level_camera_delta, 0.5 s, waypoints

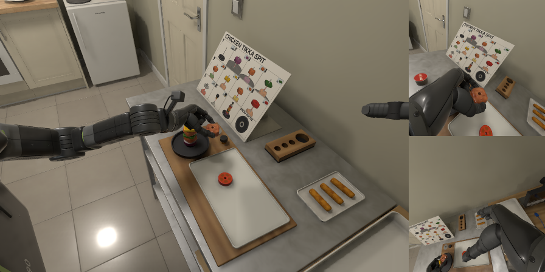R 240 171 206, -26 57 78, 95 29 10, 96, tips 15 -12 123, 21 106 124, 4 106 125, -13 107 122, -28 104 102. L 29 495 544, 79 61 -5, -6 0 -100, 25, tips 15 -19 125, 15 -72 126, 7 -45 63, -10 -43 56, -22 -42 51. Camera 675, 1 70 72, 100 -2 0

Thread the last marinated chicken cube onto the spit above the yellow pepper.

R500500501500500500500 L433460574500506500485t501487498i502513498m500500500r500500500l500500500
